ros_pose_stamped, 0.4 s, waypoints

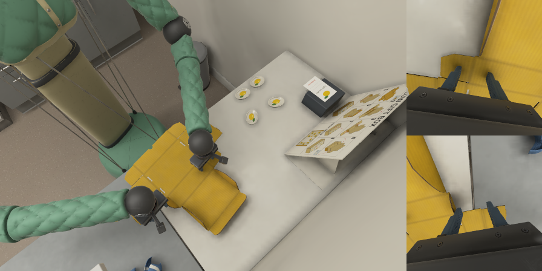R 682 -226 61, 0 0 -100, -9 -100 0, 56. L 706 37 15, 0 0 -100, -9 -100 0, 57. Base. Camera 961 -181 967, -32 30 -90, 81 58 -10
right_pose: {position: {x: 0.6818, y: -0.2257, z: 0.0609}, orientation: {x: 0.999, y: -0.045, z: 0.000, w: 0.002}}
right_gripper: {position: 0.0560}
left_pose: {position: {x: 0.7057, y: 0.0373, z: 0.0149}, orientation: {x: 0.999, y: -0.043, z: 0.000, w: 0.001}}
left_gripper: {position: 0.0573}
base: {forward: 0.0000, left: 0.0000, turn_left: 0.000}

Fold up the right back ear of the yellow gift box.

right_pose: {position: {x: 0.6824, y: -0.2438, z: 0.0615}, orientation: {x: 0.999, y: -0.048, z: -0.002, w: 0.002}}
right_gripper: {position: 0.0561}
left_pose: {position: {x: 0.7080, y: 0.0378, z: 0.0139}, orientation: {x: 0.999, y: -0.044, z: -0.002, w: 0.003}}
base: {forward: 0.0001, left: 0.0001, turn_left: -0.001}
